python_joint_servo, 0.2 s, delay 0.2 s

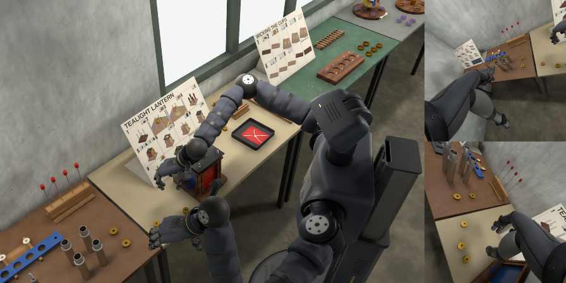R joints 103 16 -108 92 66 -64 79, 594 14 145, -1 0 -100, 99 13 -1, 40, tips 15 19 125, 24 74 126, 6 75 125, -10 40 66, -22 39 59. L joints 67 64 -18 119 76 -113 38, 442 343 348, 0 0 -100, -100 0 0, 96, tips 15 12 123, 21 -106 124, 4 -106 125, -13 -107 122, -28 -104 102. Torso joints 606. Base. Camera 205 870 1287, 18 -69 -70, -97 -26 0
right.servo_j([1.803, 0.274, -1.888, 1.607, 1.147, -1.112, 1.374])
right.gripper.move(0.040)
right.move_thumb(0.015, 0.019, 0.125)
right.move_index(0.024, 0.074, 0.126)
right.move_middle(0.006, 0.075, 0.125)
right.move_ring(-0.010, 0.040, 0.066)
right.move_little(-0.022, 0.039, 0.059)
left.servo_j([1.174, 1.110, -0.318, 2.085, 1.330, -1.978, 0.658])
left.gripper.move(0.096)
left.move_thumb(0.015, 0.012, 0.123)
left.move_index(0.021, -0.106, 0.124)
left.move_middle(0.004, -0.106, 0.125)
left.move_ring(-0.013, -0.107, 0.122)
left.move_little(-0.028, -0.104, 0.102)
torso.move(0.606)
base.move(0.000, 0.000, 0.000)

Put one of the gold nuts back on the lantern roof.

right.servo_j([1.625, -0.018, -1.934, 1.240, 1.066, -1.085, 1.469])
right.gripper.move(0.041)
right.move_thumb(0.015, 0.018, 0.125)
right.move_ring(-0.010, 0.040, 0.065)
right.move_little(-0.021, 0.039, 0.059)
left.servo_j([1.168, 1.112, -0.316, 2.087, 1.331, -1.974, 0.659])
torso.move(0.608)
base.move(0.000, 0.000, -0.001)
